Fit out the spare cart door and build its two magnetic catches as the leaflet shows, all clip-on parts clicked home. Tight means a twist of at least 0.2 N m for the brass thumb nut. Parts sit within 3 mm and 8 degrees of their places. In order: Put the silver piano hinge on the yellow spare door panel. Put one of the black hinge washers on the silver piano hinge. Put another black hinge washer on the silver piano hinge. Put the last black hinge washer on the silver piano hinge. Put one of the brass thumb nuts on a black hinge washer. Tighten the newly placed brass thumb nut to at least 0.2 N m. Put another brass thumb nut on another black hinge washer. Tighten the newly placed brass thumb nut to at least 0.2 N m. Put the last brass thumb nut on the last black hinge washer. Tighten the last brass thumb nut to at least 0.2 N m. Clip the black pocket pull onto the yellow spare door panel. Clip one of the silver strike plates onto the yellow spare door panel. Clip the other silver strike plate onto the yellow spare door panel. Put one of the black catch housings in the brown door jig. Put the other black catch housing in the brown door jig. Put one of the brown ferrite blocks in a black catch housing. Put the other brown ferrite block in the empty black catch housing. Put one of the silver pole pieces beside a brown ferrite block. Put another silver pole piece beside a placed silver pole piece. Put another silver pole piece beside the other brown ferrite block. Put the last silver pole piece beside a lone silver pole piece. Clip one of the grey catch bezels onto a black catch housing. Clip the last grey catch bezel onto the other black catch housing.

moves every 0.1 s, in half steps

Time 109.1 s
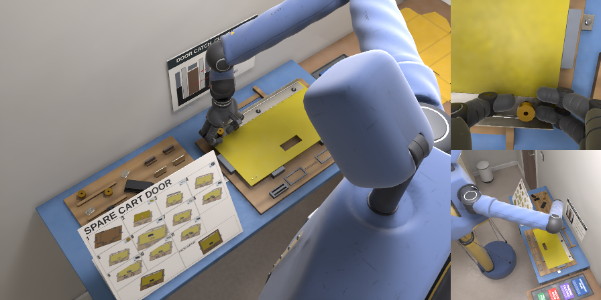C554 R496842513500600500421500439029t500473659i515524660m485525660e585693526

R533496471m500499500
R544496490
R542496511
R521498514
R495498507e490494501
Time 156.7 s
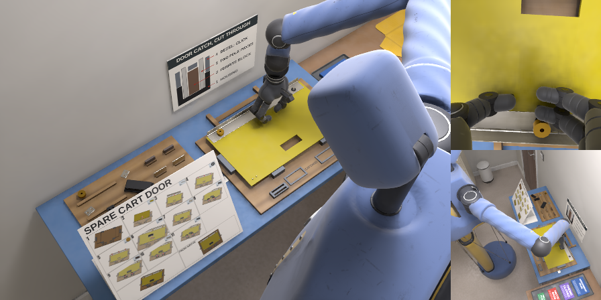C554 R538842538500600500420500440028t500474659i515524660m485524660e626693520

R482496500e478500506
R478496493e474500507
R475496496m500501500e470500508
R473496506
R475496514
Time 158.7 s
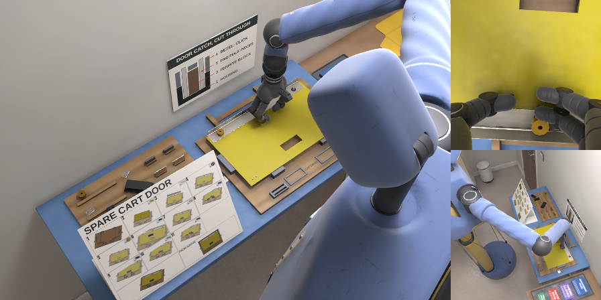C554 R537842538500600500421500439027t500474659i515524660m485523660e625693520

R473496500e470500508
R470494508m500502501e466496510
R471494518
R478496520
R484496503m500496499
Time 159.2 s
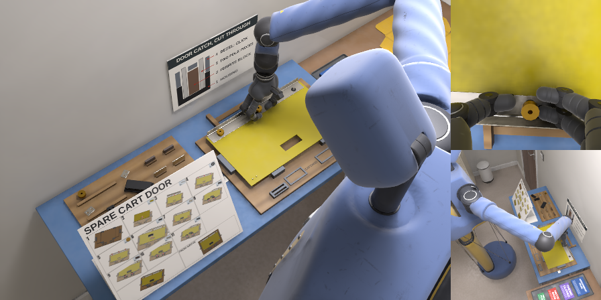C554 R530842541500600500421500439029t500474659i515524660m485528661e618693522

R494496484
R513494472m500497499
R533494471
R543496488m500500499
R542498508
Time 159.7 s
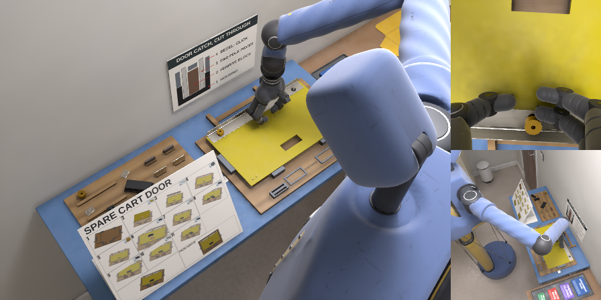C554 R536841536500600500420500440027t500474659i515524660m485524660e624693521

R522498515m500501500
R497498511
R480496499
R476496494
R472496499
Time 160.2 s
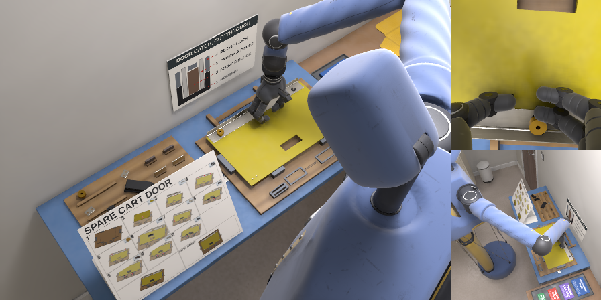C554 R536842538500600500421500439027t500474659i515524660m485523659e624693520

R468496507
R471496518m500501501e466496510
R478496520m500498500e471498507
R484496503m500496500e480502505
R492496483m500495499
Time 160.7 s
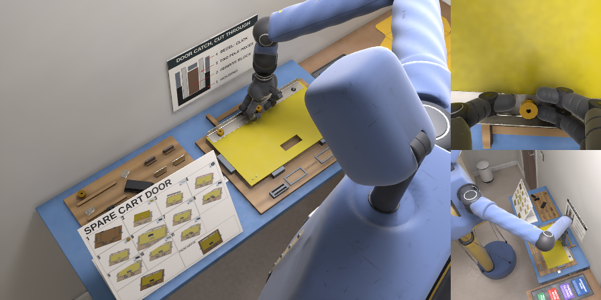C554 R529842540500600500420500440028t500474659i515524660m485526661e617693522

R513494472
R533494471m500499499
R543496488
R543496509m500501500
R522498515m500501500
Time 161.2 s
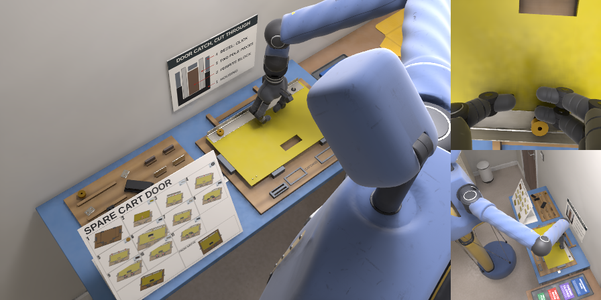C554 R539841538500600500420500440027t500474659i515524660m485524660e626693520

R495498510
R480498499
R476496494
R473494500
R468494507m500503501
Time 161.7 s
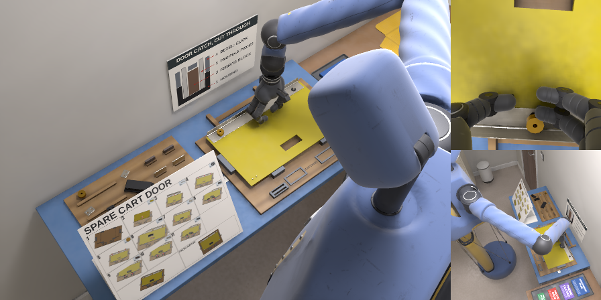C554 R535842538500600500421500439028t500474659i515524660m485526660e623693521

R469496517
R478498520
R484496503m500497499e478496506
R492494485m500496499e487496504
R511494474
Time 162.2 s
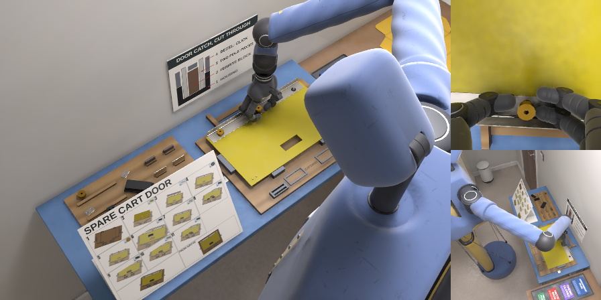C554 R529842540500600500420500440028t500474659i515524660m485526660e618693522

R533494471m500499500
R543496488
R542498508
R522498515
R497498511
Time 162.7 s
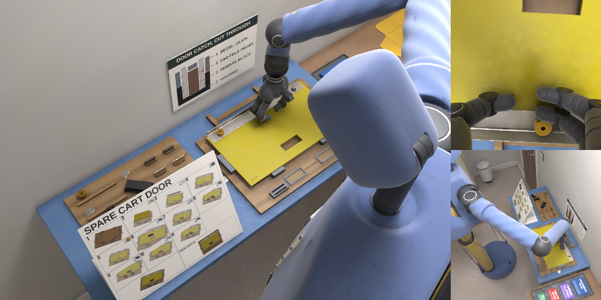C554 R538842539500600500420500440028t500474659i515524660m485525660e626693520

R482496500
R476496494
R470496500
R467494508m500503501
R471496518
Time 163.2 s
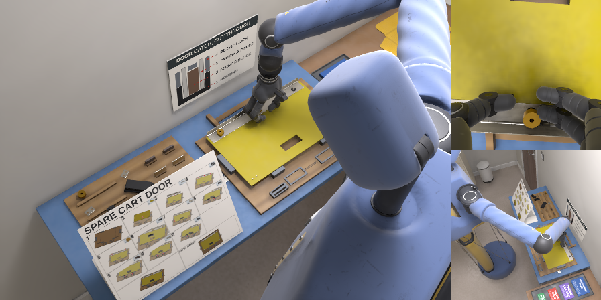C554 R532841539500600500421500439029t500474659i515524660m485528661e621693521

R479498519
R486496502m500496499
R492496483e489500502
R511494471m500497499e504496499
R533494471
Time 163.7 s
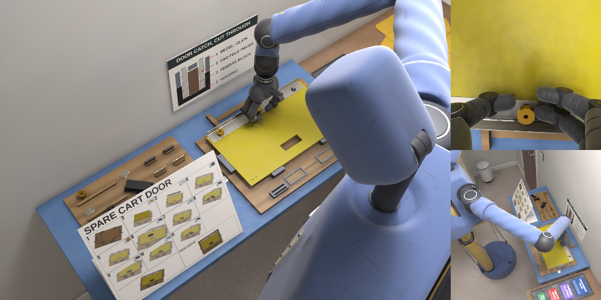C554 R531842538500600500420500440028t500474659i515524660m485525660e619692522

R546498488
R543498509
R519498515m500501500
R495498510
R483496499
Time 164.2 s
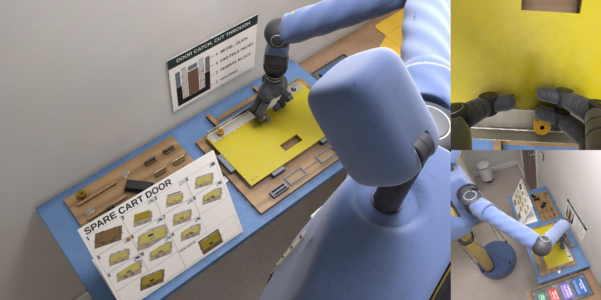C554 R538842539500600500420500439027t500474659i515524660m485524660e625693520

R478496496
R472496499
R468494507
R471496518
R478496520
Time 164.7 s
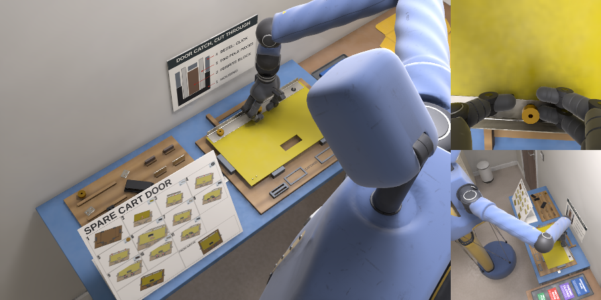C554 R532842539500600500421500439030t500474659i515524660m485528661e620693522

R484496503m500496499
R488496487m500495499
R494494484
Rm500499500
hold
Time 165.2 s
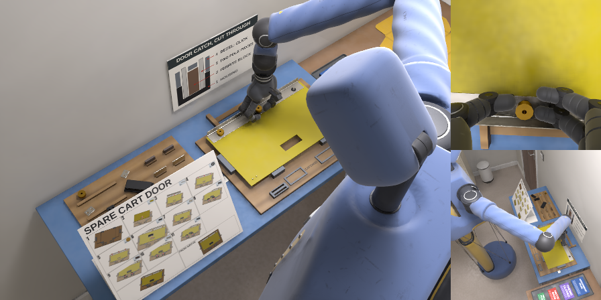C554 R529841539500600500420500440027t500474659i515524660m485524660e618693522

hold
hold
hold
R518496484e511494498
R538496474
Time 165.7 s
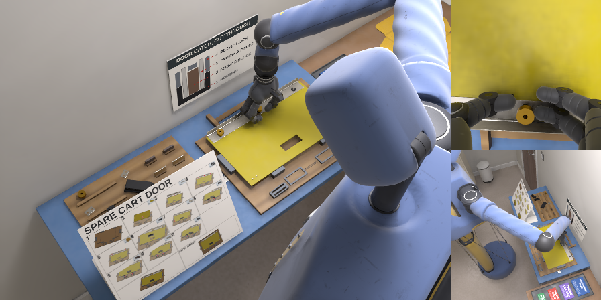C554 R532842537500600500420500440027t500474659i515524660m485524660e619693522

R546496488
R543496509
R520498517
R497498511
R483498499
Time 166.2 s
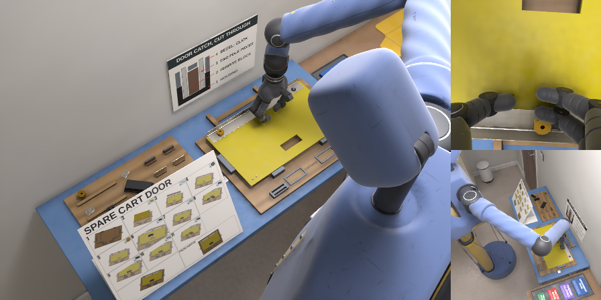C554 R538842539500600500420500440027t500474659i515524660m485524660e625693520

R476496494m500501500
R470496500
R468494507m500504501
R471496518
R479498519
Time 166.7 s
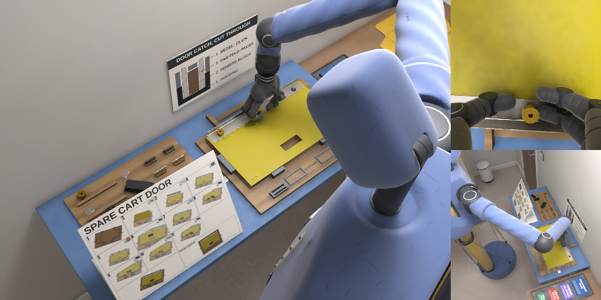C554 R532842539500600500421500439029t500474659i515524660m485528661e620693522

R484496503m500496499
R491494484
R511494471m500497499
R534496469e529496493
R546498488
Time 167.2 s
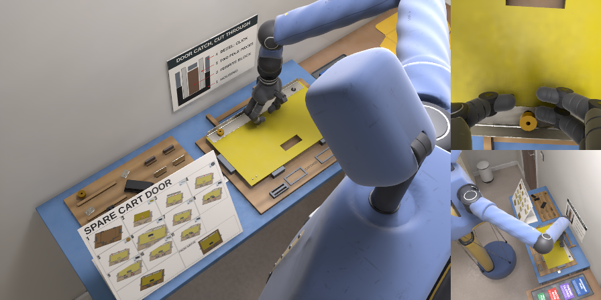C554 R534841536500600500420500440028t500474659i515524660m485525660e622693521

R542496511
R520498517
R495498510
R482496498
R476496494
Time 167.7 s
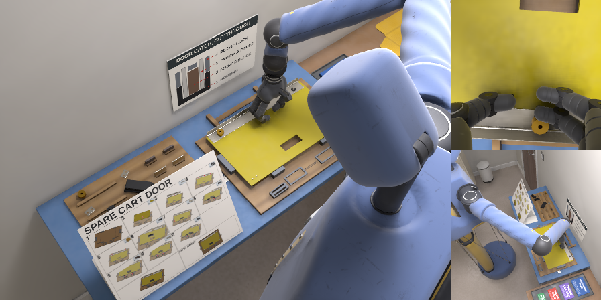C554 R537842538500600500421500439027t500474659i515524660m485523659e625693520

R473496500m500502501
R470494508
R471496518
R476498519
R484496503m500496499
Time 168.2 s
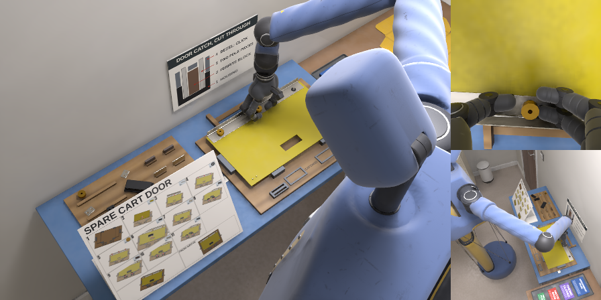C554 R530842541500600500421500439029t500474659i515524660m485528661e619693522

R492496485m500495499
R511494471e504498499
R533494468m500499500
R543496488
R543498509
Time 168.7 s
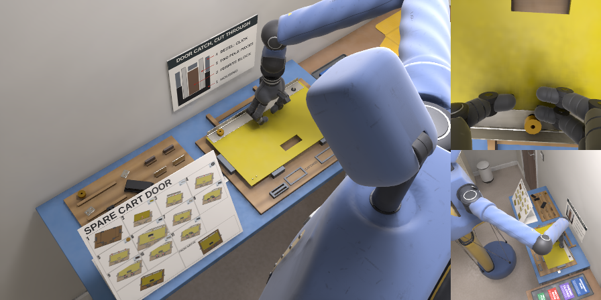C554 R536841536500600500420500440027t500474659i515524660m485524660e624693521

R520498517
R497498511
R483498499
R476496494m500501500
R472496499
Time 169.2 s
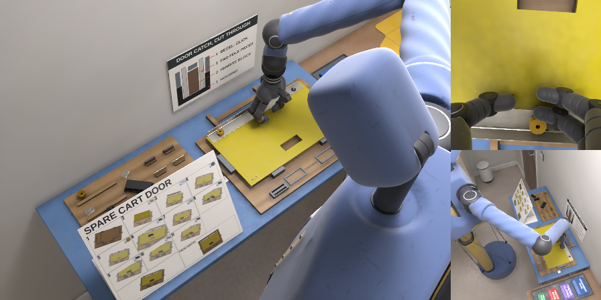C554 R536842538500600500421500439027t500474659i515524660m485523660e624693520

R467494508
R471494518m500501500
R478496520
R484496503
R492496485m500496498e487498504
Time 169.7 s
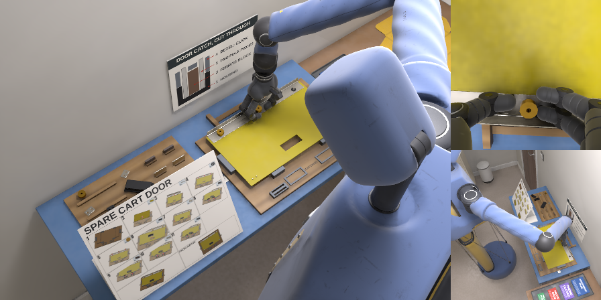C554 R530842540500600500420500440028t500474659i515524660m485526660e618693522

R511494471m500497499
R531494469
R544496490
R543498509
R520498517
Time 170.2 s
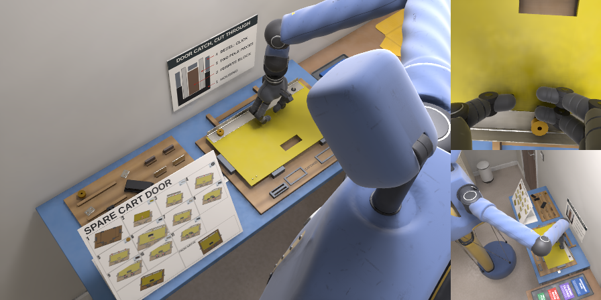C554 R538842537500600500420500440027t500474659i515524660m485524660e626693520

R495498510
R480496499
R476496494m500501501
R473496500
R468494507m500504502
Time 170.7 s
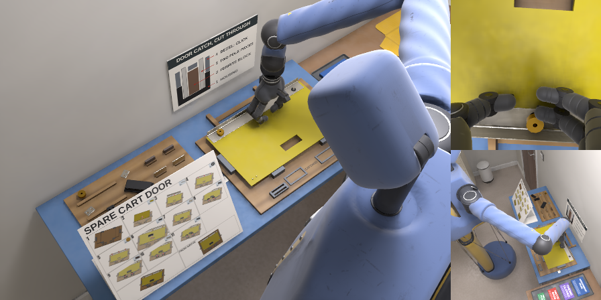C554 R535842538500600500421500439028t500474659i515524660m485526661e623693521

R469494517
R476498519e471500507
R484498503m500497499e476498506
R492496485m500496499
R513494472m500497499
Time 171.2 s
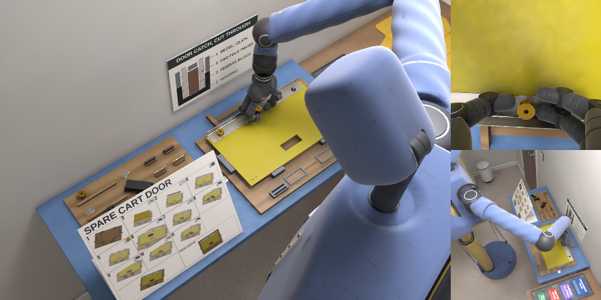C554 R529842540500600500420500440028t500474659i515524660m485526661e617693522

R534494469
R545496487
R542498508
R520498517
R497498511
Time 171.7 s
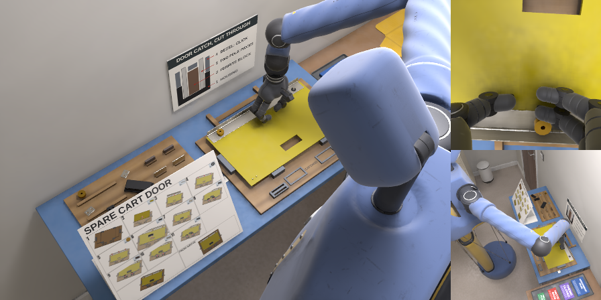C554 R538842539500600500420500440028t500474659i515524660m485524660e626693520

R480496499
R475494496m500501500
R473496500
R468494507
R469494517m500501500
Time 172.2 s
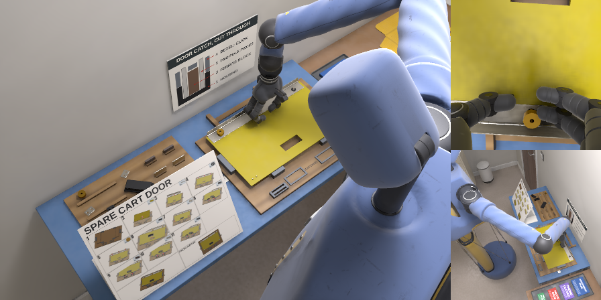C554 R533842539500600500421500439029t500474659i515524660m485528661e622693521

R476496519m500498499e470496508
R484496503m500496499e478496506
R489494488
R495494486m500497499
R498496491m500499500
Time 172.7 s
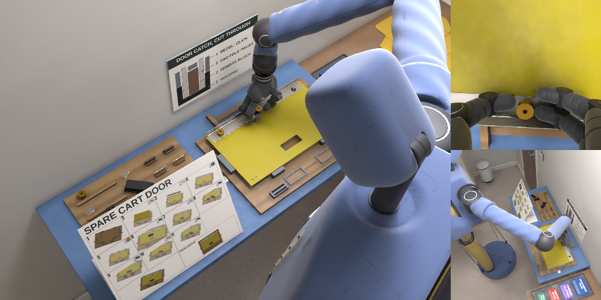C554 R529842539500600500420500440028t500474659i515524660m485524660e617693522

hold
hold
hold
hold
R518496484
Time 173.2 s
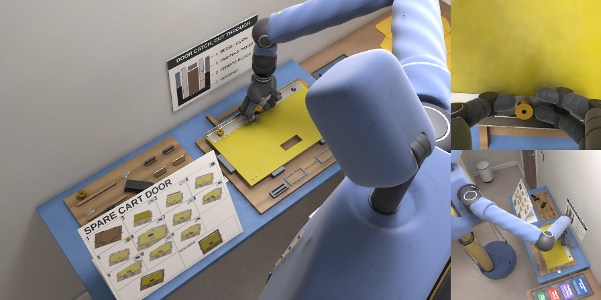C554 R529842539500600500420500440028t500474659i515524660m485524660e617693522

R538496474
R549496488
R543496509
R519496515
R495498510
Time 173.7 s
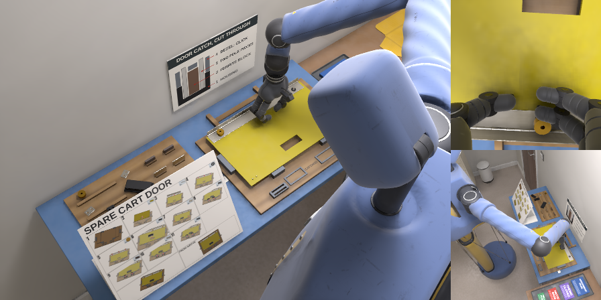C554 R538842539500600500420500440027t500474659i515524660m485524660e626693520

R482498500
R476496494m500501500
R473496500
R470496508
R472496517
